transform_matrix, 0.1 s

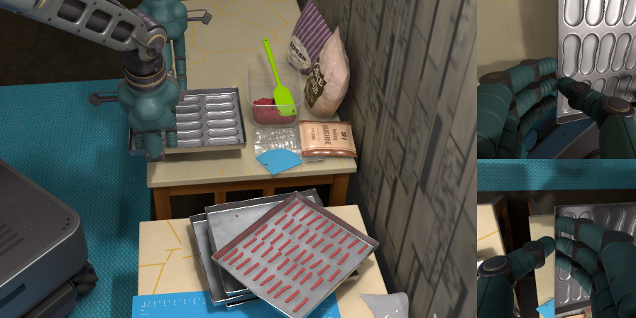R 380 443 79, -18 17 -97, -69 68 25, 0, tips 0 -16 230, 37 10 234, 0 10 234, -37 10 234. L 238 627 78, 18 -18 -97, 68 -68 26, 0, tips 0 17 231, 37 -10 234, 0 -10 234, -37 -10 234. Camera 1232 -290 1007, -48 58 -66, 77 63 -1
right matrix: -0.701 -0.690 -0.182 0.380 -0.714 0.679 0.172 0.443 0.005 0.250 -0.968 0.079; gripper: 0.000; thumb: 0.000 -0.016 0.230; index: 0.037 0.010 0.234; middle: 0.000 0.010 0.234; ring: -0.037 0.010 0.234
left matrix: 0.708 0.682 0.181 0.238 0.706 -0.684 -0.184 0.627 -0.002 0.258 -0.966 0.078; gripper: 0.000; thumb: 0.000 0.017 0.231; index: 0.037 -0.010 0.234; middle: 0.000 -0.010 0.234; ring: -0.037 -0.010 0.234

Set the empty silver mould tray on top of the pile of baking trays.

right matrix: -0.701 -0.689 -0.183 0.388 -0.713 0.680 0.171 0.426 0.007 0.250 -0.968 0.104; thumb: 0.000 0.000 0.223; index: 0.037 0.002 0.231; middle: 0.000 0.002 0.231; ring: -0.037 0.001 0.230
left matrix: 0.707 0.683 0.183 0.247 0.707 -0.682 -0.186 0.610 -0.002 0.261 -0.965 0.102; thumb: 0.000 0.001 0.223; index: 0.037 -0.001 0.230; middle: 0.000 -0.001 0.230; ring: -0.037 -0.001 0.230
